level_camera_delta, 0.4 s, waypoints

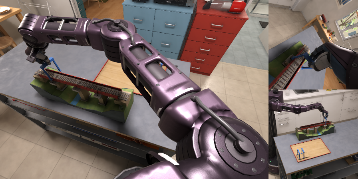R -377 371 428, 7 97 24, -97 1 26, 7, tips 13 28 104, 19 48 105, 5 47 105, -8 35 47, -18 35 43. Base. Head -37 53. Camera 598, 0 80 61, 100 0 0

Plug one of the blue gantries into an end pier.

R500511499500500500493t501513496i499496499m500493496r500501499l500500500 B500500500
